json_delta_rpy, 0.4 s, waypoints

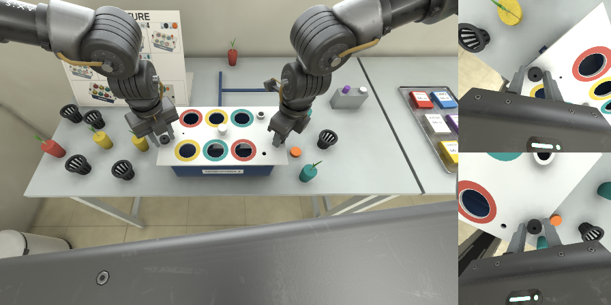R 416 -194 958, 0 0 -100, 65 -76 0, 35. L 454 137 959, 0 0 -100, 46 -89 0, 35. Base. Camera 116 -8 1445, 49 -6 -87, -12 -99 0

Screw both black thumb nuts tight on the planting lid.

{"right": {"position": {"x": 0.1, "y": 0.7, "z": 0.5}, "rotation": {"roll": -0.2, "pitch": 0.0, "yaw": 53.8}}, "left": {"position": {"x": -0.3, "y": 0.0, "z": -0.2}, "rotation": {"roll": 0.3, "pitch": -0.3, "yaw": 53.5}}}
